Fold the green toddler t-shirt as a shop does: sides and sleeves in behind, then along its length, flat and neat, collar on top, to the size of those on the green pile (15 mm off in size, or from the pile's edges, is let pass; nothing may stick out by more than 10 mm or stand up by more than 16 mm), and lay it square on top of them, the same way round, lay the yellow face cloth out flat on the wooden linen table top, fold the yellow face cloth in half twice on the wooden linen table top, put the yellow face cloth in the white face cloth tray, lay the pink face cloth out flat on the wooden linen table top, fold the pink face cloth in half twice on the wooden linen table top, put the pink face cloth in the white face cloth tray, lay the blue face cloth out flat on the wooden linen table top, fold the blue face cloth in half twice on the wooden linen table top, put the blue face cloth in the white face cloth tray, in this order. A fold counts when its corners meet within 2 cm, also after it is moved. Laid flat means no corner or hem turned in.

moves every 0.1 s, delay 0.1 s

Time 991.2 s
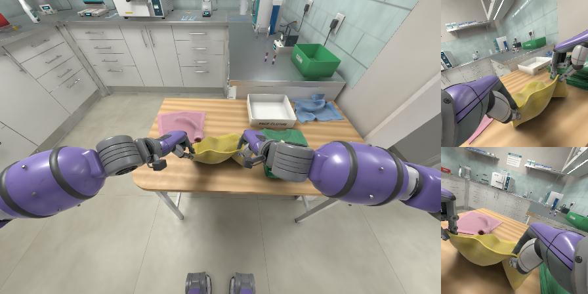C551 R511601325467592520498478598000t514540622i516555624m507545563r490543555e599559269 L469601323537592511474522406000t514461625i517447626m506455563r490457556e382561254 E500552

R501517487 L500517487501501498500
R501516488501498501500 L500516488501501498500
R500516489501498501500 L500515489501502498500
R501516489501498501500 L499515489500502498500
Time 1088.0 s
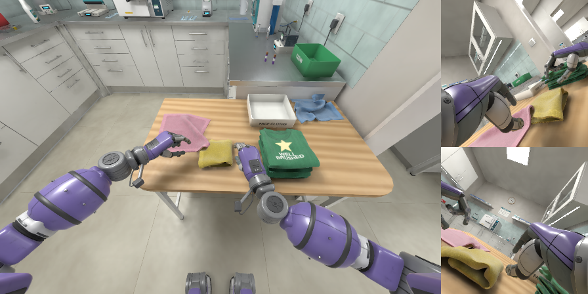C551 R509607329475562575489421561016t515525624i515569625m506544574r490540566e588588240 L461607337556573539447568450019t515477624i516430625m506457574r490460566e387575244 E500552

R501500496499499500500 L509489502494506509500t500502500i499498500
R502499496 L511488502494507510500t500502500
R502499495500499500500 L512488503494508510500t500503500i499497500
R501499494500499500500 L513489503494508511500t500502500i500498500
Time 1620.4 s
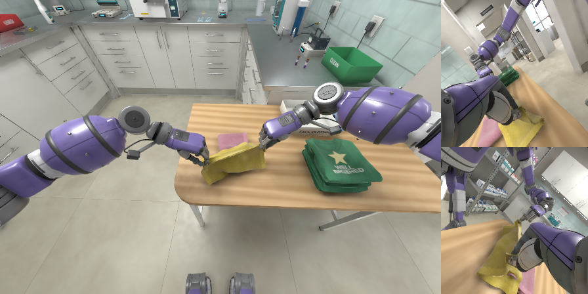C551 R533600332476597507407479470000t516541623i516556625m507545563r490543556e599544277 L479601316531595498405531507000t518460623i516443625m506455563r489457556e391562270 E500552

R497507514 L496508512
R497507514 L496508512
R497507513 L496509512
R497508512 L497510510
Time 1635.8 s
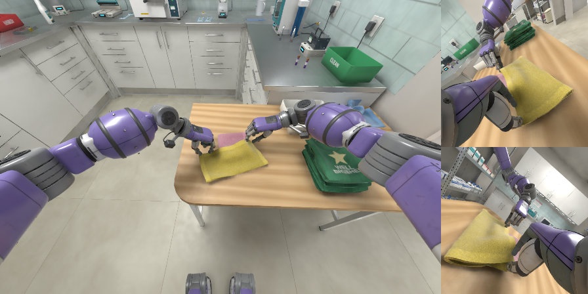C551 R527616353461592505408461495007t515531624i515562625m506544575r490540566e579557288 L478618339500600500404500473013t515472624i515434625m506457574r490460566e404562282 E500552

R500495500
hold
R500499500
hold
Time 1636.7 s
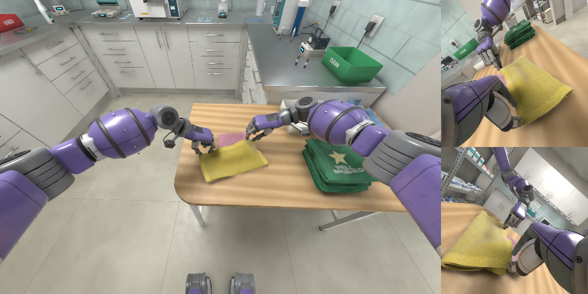C551 R527613353462592505408462494007t515531625i515562625m506544575r490540566e581555288 L478618339500600500404500473013t515472624i515434625m506457574r490460566e404562282 E500552

R500489500500497497500
R499491500499498497500t500499500
R499493500499498496500
R499495500499497496500i500501500
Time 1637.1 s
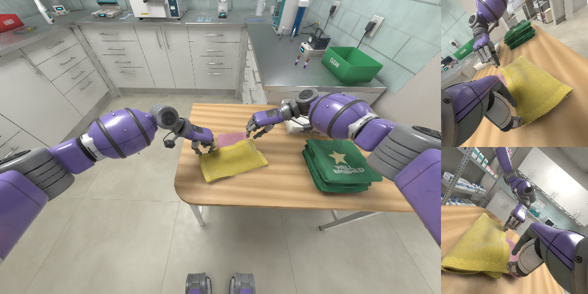C551 R527609353465594503406466492008t515530625i515563625m506544575r490540566e581553289 L478618339500600500404500473013t515472624i515434625m506457574r490460566e404562282 E500552

R498496499500497496500
R497497499500497495500t500499500i500502500
R495497498500497495500
R494497498500497495500t500499500
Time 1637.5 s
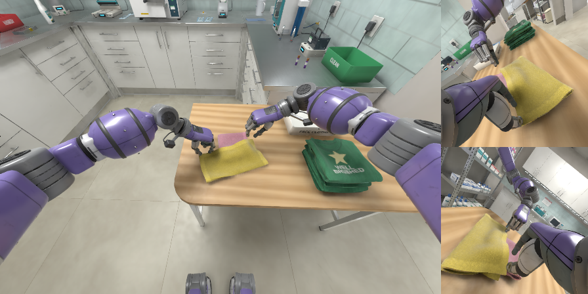C551 R526607352472596501405473488009t515529625i516564625m506544575r490540566e580550291 L478618339500600500404500473013t515472624i515434625m506457574r490460566e404562282 E500552

R493497497500497495500
R493498496500497494500t500499500i499501500
R493499495500497494500
R492498495500497495500t500499500i499502500
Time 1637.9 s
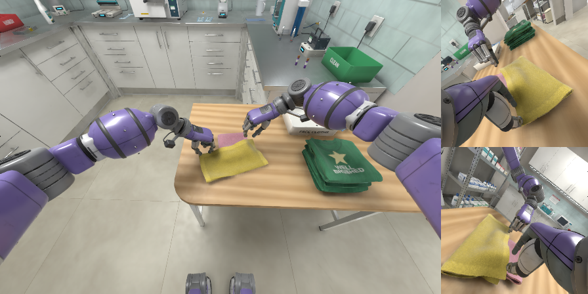C551 R524606351480598500403480484011t515528625i515565625m506544575r490540566e580548292 L478618339500600500404500473013t515472624i515434625m506457574r490460566e404562282 E500552

R492498495500497495500i500501500e497492504
R492499496500497495500t500499500i500502500e496491504
R493499496500497495500i500501500 L500501500
R494500496499497495500t500499500i500501500 L500502499
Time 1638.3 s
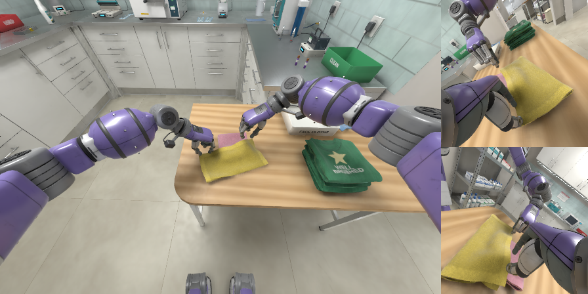C551 R521606350486599500403486480012t515528625i515566625m506544575r490540566e579546293 L478618339500600500404500473013t515472624i515434625m506457574r490460566e404562282 E500552

R495499497500497495500 L500502500
R495500497500498496500t501499500i500501500 L500502500
R496504497500498496500
R497507497500498496500t500499500i500501500 L500502500
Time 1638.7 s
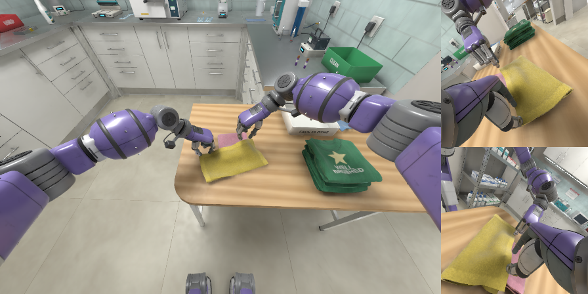C551 R519606348493600499403493476014t515527625i515567625m506544575r490540566e577544294 L478619339500600500404500473013t515472624i515434625m506457574r490460566e405563282 E500552

R498510498501498496500
R498512499501498497500 L500502500
R498512499501499498500
R498510499501499498500 L500502500
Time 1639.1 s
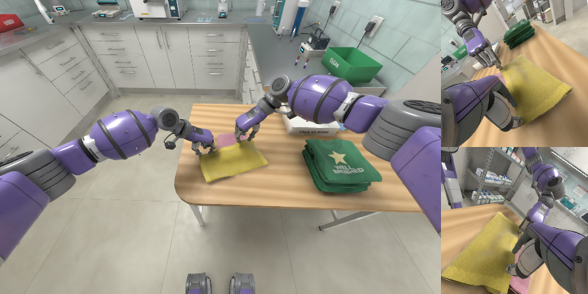C551 R518610347498600500404498473015t515526625i515567625m506544575r490540566e575545295 L478620339500600500404500473013t515472624i515434625m506457574r490460566e405563282 E500552

R499506499
hold
hold
hold
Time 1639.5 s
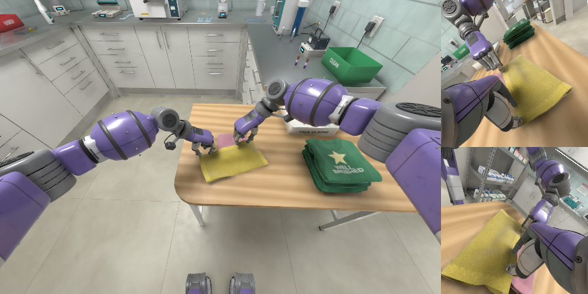C551 R518613347500600501404500473015t515526625i515567625m506544575r490540566e574546295 L478620339500600500404500473013t515472624i515434625m506457574r490460566e405563282 E500552

hold
L500501500
L500502500
hold
L500502500
hold
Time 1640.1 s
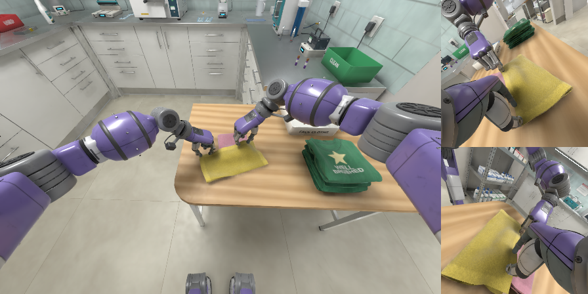C551 R518612347500600501404500473015t515526625i515567625m506544575r490540566e574546295 L478621339500600500404500473013t515472624i515434625m506457574r490460566e405563282 E500552

hold
L500502500i499500500
L501502500t500498500i500502500
Lt501491498i501508498m500500498r500500498
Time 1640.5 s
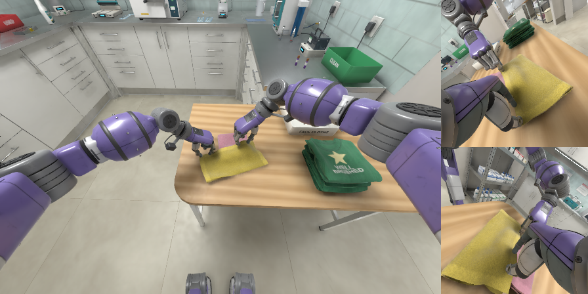C551 R518612347500600501404500473015t515526625i515567625m506544575r490540566e574546295 L478621339500600500404500473012t515472624i515434625m506457574r490460566e405563282 E500552

L502502501t501485496i502514496m500500497r500500497
L502502501t501484495i502515495m500500497r500500497
L503501501t501489497m500500497r500500497
L502501500t501492498i501507498m500500497r500500497
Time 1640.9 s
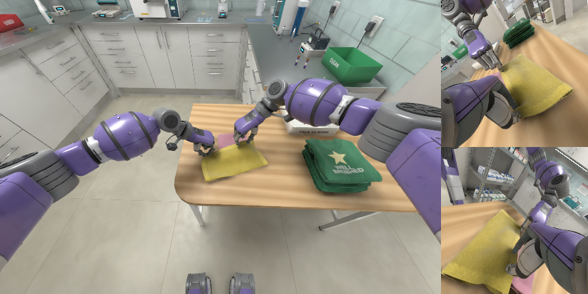C551 R518612347500600501404500473015t515526625i515567625m506544575r490540566e574546295 L479622339500600500404500473000t516461622i517445622m506457571r490460563e406564282 E500552

L502501500m500500497r500500497
L502502501t501491497i502508497m500500497r500500497
L502502501t501490497i502509497m500500497r500499497
L502502501i501509497m500500497r500499497
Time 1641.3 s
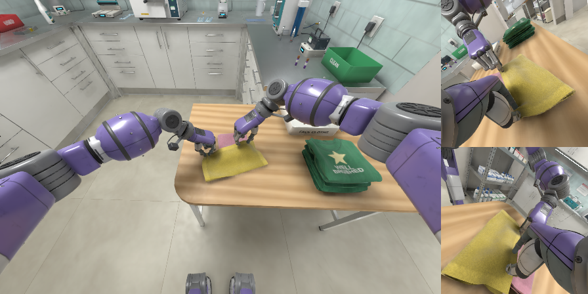C551 R518612347500600501404500473015t515526625i515567625m506544575r490540566e574546295 L480622340500600500404500473000t516461622i517445623m506456568r490460559e406564283 E500552

L502502500m500500497
L502502500t500489497i501510497m500500497r500499498
L502502501t501489496m500499498
L502502501t501488496r500499499
